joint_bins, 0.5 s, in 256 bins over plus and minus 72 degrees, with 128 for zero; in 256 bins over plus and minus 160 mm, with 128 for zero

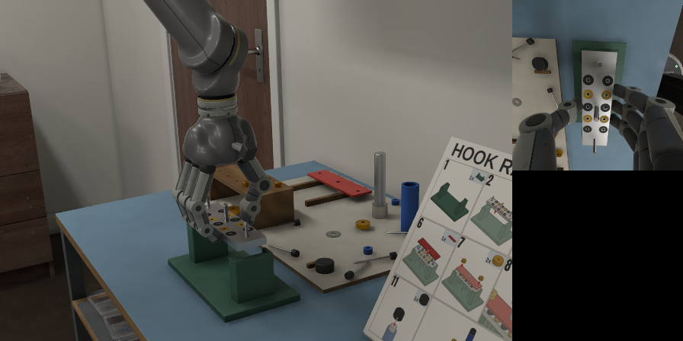R joints -19 41 -51 119 35 51 108, 486 -182 112, 1 1 -100, -100 8 -1, 44, tips 0 -36 176, 30 31 178, 0 31 178, -30 32 178. Torso joints 773. Base. Camera -24 -1138 540, 49 82 -31, 85 -53 -5

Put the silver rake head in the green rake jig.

130 136 129 118 116 144 132 49 128 128 128 128 128 128 128 128 128 128 128 128 128 128 128 128
